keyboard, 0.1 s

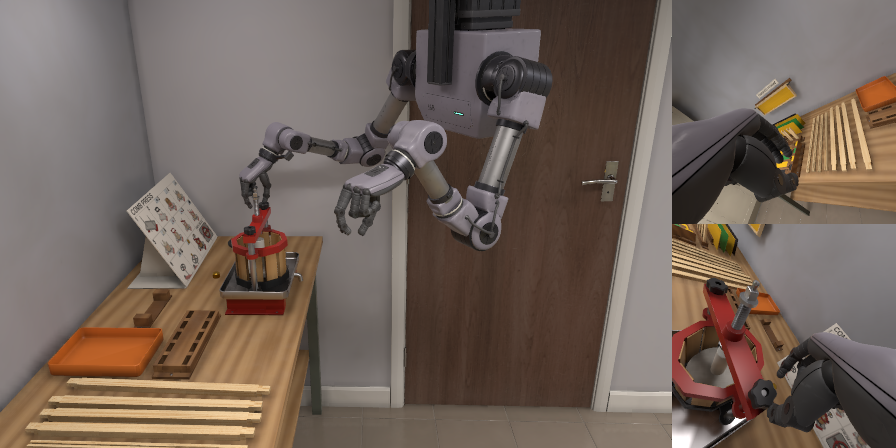R -267 560 1671, 1 100 1, -86 1 -51, 22, tips 15 20 124, 23 71 125, 5 43 74, -11 40 66, -27 37 60. L 24 405 1033, -24 95 -19, 86 29 42, 22, tips 15 -28 124, 22 -66 126, 5 -65 125, -11 -40 66, -27 -37 60. Base. Camera 815, -1 36 93, 100 3 0

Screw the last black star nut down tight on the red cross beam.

R> d8 s11 x1 L> x1
